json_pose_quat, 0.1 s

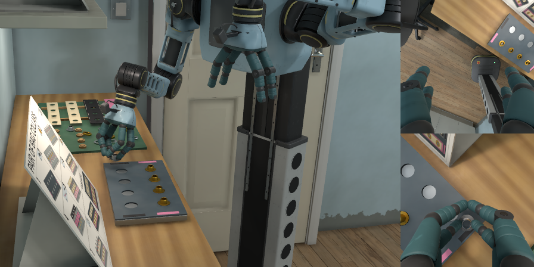R 433 -148 926, 41 9 -91, 23 -97 1, 0, tips 19 -6 131, 19 7 131, -19 14 131, -19 -16 132. L 431 290 1209, 0 0 -100, 0 -100 0, 112, tips 19 66 131, 19 -66 131, -19 -66 131, -19 66 131. Base. Camera 1281 969 1494, -69 -64 -34, -69 72 5
{"right": {"position": [0.433, -0.148, 0.926], "rotation": [0.020, -0.970, -0.114, -0.212], "gripper": 0.000, "thumb": [0.019, -0.006, 0.131], "index": [0.019, 0.007, 0.131], "middle": [-0.019, 0.014, 0.131], "ring": [-0.019, -0.016, 0.132]}, "left": {"position": [0.431, 0.290, 1.209], "rotation": [0.001, 1.000, 0.000, -0.001], "gripper": 0.112, "thumb": [0.019, 0.066, 0.131], "index": [0.019, -0.066, 0.131], "middle": [-0.019, -0.066, 0.131], "ring": [-0.019, 0.066, 0.131]}, "base": [0.000, 0.000, 0.000]}

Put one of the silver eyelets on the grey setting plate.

{"right": {"position": [0.437, -0.110, 0.926], "rotation": [0.035, -0.962, -0.162, -0.215], "thumb": [0.019, -0.003, 0.130], "index": [0.019, 0.004, 0.129], "middle": [-0.019, 0.006, 0.129], "ring": [-0.019, -0.010, 0.130]}}
